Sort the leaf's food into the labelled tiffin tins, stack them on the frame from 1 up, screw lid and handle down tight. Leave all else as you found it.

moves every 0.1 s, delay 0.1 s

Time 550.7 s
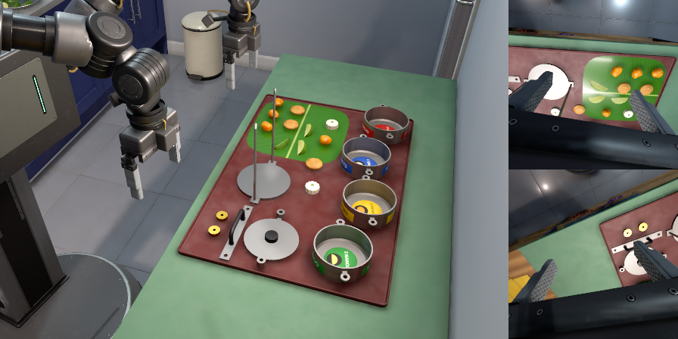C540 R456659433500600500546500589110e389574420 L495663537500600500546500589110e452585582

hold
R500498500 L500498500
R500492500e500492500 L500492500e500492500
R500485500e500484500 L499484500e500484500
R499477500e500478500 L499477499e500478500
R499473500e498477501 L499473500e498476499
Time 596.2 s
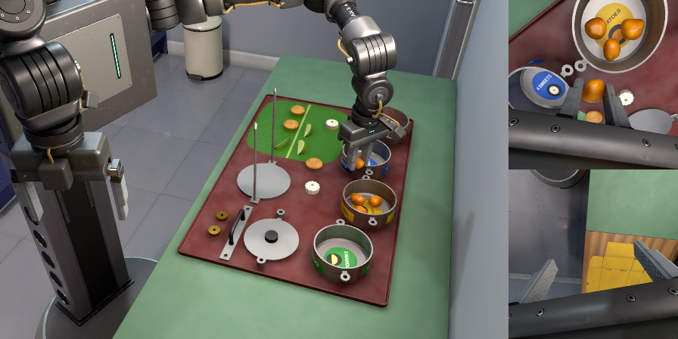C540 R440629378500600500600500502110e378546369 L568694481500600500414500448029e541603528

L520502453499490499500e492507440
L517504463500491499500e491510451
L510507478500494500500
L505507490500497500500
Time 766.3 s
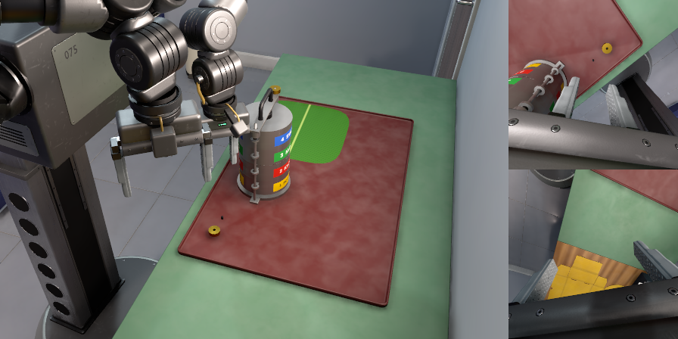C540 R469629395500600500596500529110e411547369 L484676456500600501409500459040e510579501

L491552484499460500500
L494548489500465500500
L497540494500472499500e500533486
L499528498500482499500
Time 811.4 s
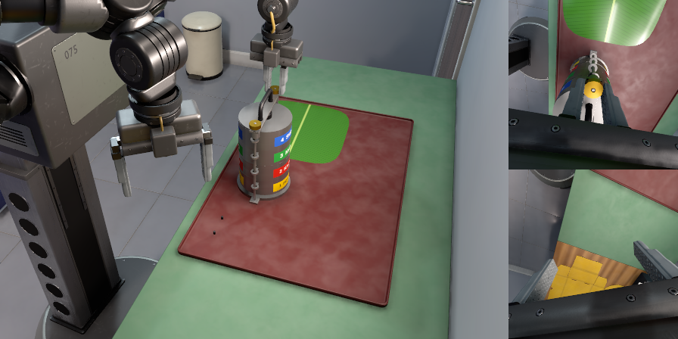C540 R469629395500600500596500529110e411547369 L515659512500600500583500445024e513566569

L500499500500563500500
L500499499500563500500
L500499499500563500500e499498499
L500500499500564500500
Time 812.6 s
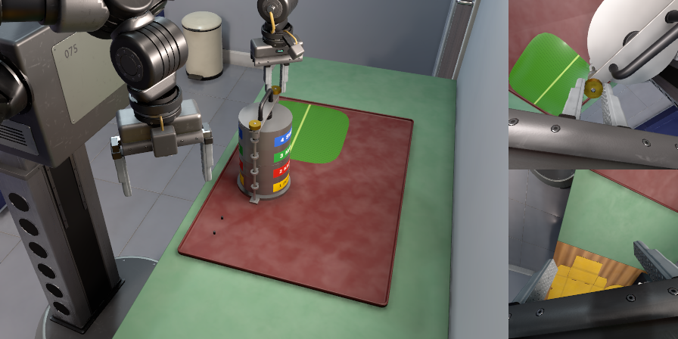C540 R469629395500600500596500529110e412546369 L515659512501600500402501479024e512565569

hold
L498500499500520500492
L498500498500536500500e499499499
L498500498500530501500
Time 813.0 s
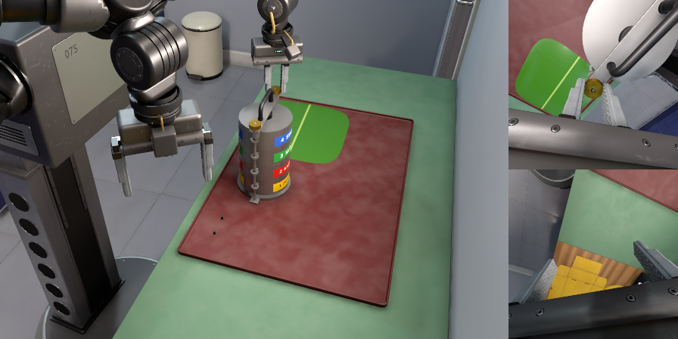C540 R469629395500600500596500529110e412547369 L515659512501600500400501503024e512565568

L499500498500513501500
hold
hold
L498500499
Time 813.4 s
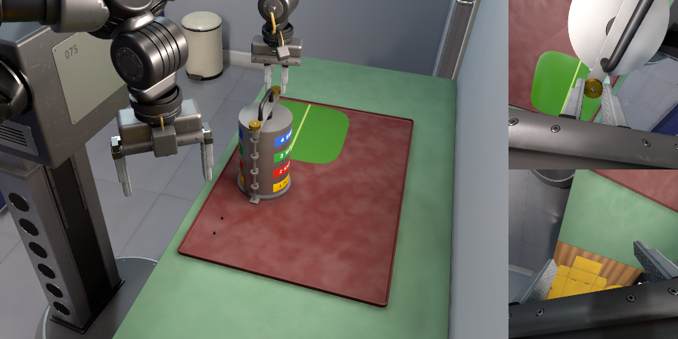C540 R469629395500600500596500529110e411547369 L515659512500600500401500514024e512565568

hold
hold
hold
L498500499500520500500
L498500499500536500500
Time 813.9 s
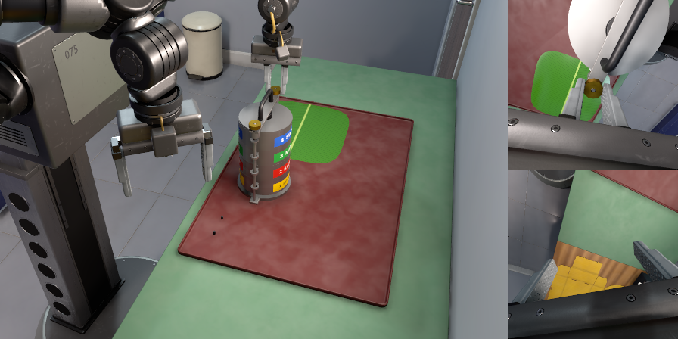C540 R469629395500600500596500529110e411547369 L515659512501600500403500523024e512565568

L498500499500530500500
hold
hold
hold
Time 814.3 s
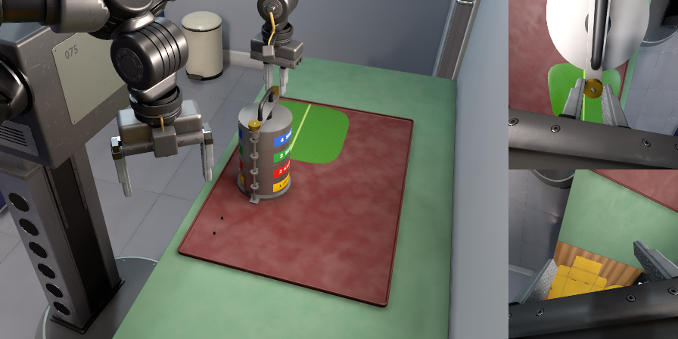C540 R469629395500600500596500529110e411547369 L515659512501600500412501547024e512565568

L498500499500520501500e499497499
L498500499500536501500
L498500499500530501500
hold
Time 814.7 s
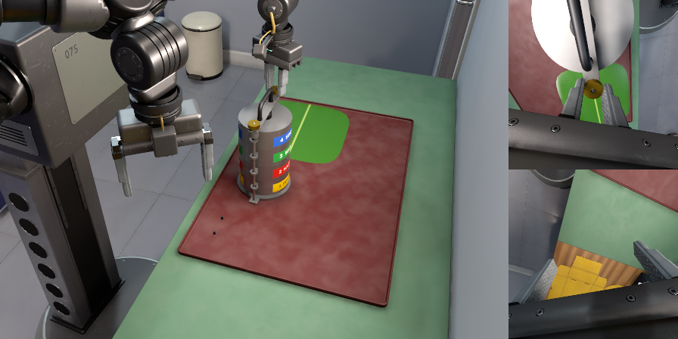C540 R469629395500600500596500529110e411547369 L515659511501600500431501573026e512564568

L498500501500504500500
L498500502
hold
hold
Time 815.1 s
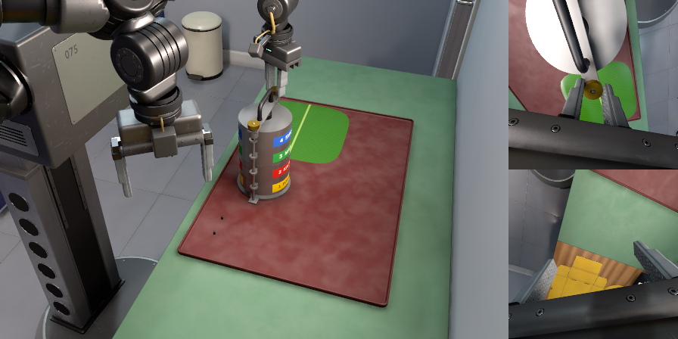C540 R469629395500600500596500529110e411547369 L515659511501600499433501575026e512564568

hold
L499500501501521501500
L499500502501542501500e499498499
L498500502501553500500
L498500502500550500500
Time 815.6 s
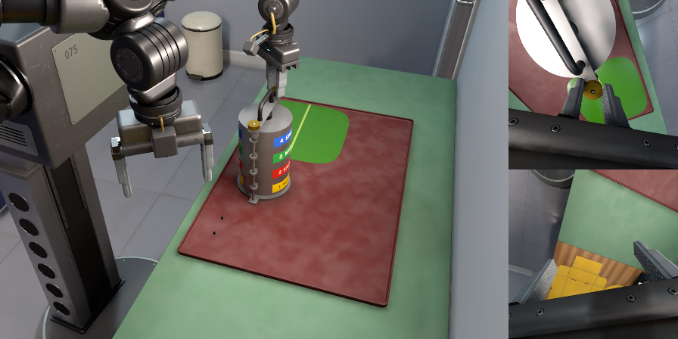C540 R469629395500600500596500529110e411547369 L515659511500600500465500594026e512564568

L499500502500532500500
L500500502500514500500
L500500501501504500500
hold
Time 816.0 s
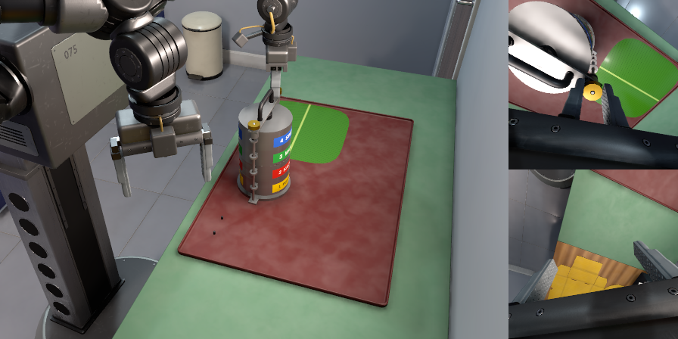C540 R469629395500600500596500529110e411547369 L515659511500600499502501600025e512565568

hold
L500500501500501500510
L500500501500501500506
hold
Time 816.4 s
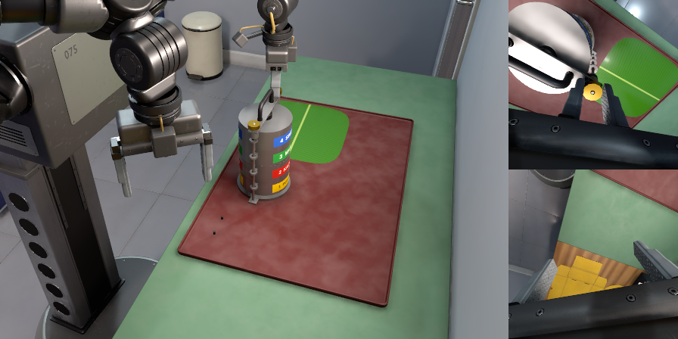C540 R469629395500600500596500529110e411547369 L515659511500600500502500600032e512565569

hold
L499494500501499500500
L499485500501496500500
L495474501500488500500e486482506
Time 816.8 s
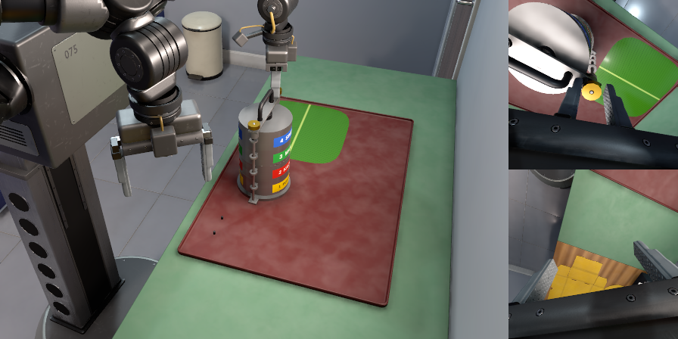C540 R469629395500600500596500529110e411547369 L515657511500600500502500600031e511563569

L488465503499476500500
L480463506500467500540
L473468509500463500540
L475479509500466500540
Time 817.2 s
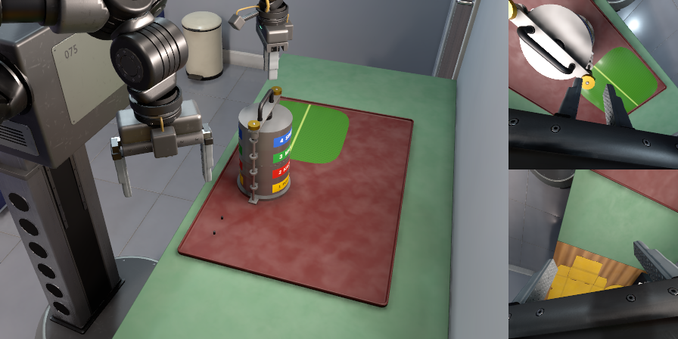C540 R469629395500600500596500529110e412547369 L509644513500600500467500594031e503555574

L483494506500473500540e490493507
L492503503500483500529
hold
hold
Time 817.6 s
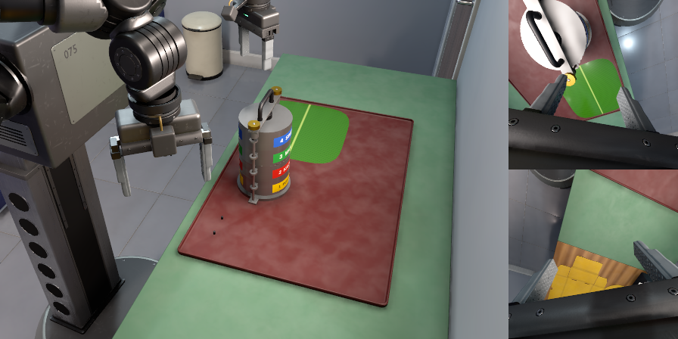C540 R469629395500600500596500529110e411547369 L503641515501600500438501578080e501553576

hold
hold
hold
hold
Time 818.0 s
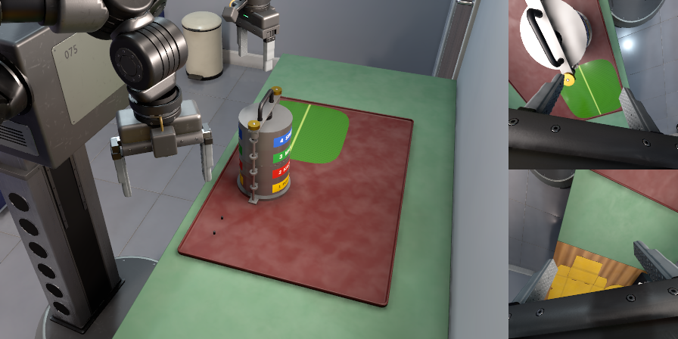C540 R469629395500600500596500529110e411547369 L503641515501600500438501578080e501553576

hold
hold
hold
hold
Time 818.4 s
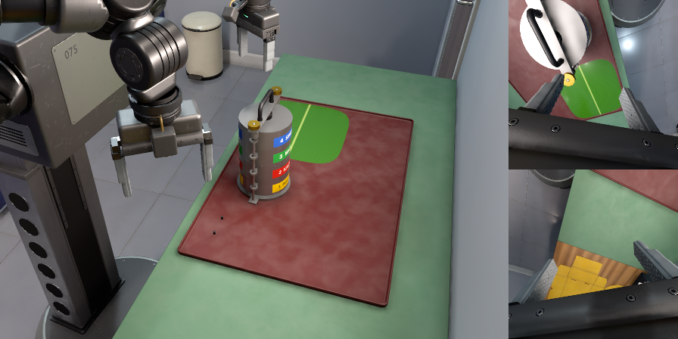C540 R469629395500600500596500529110e411547369 L503641515501600500438501578080e501553576

hold
hold
hold
hold
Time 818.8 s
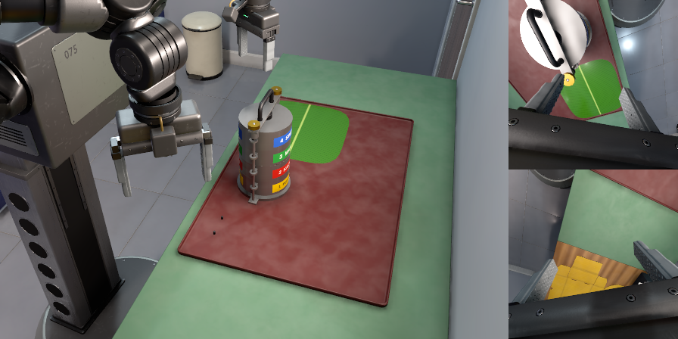C540 R469629395500600500596500529110e411547369 L503641515501600500438501578080e501553576

done
